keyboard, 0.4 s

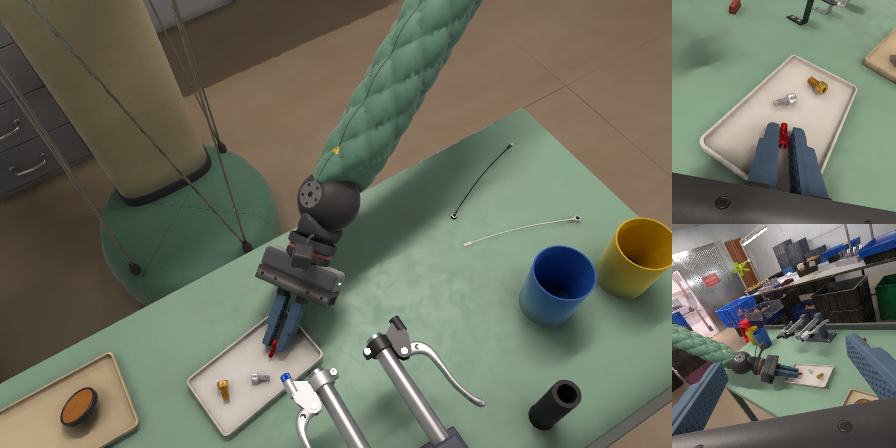R -528 452 309, 96 7 -27, -27 18 -95, 110. L -131 758 275, -38 50 -78, -90 0 44, 11. Camera 777, -5 85 52, 100 6 0

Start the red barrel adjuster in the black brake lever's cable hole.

L> d16 r38 w5 k1 q6 j2 x11
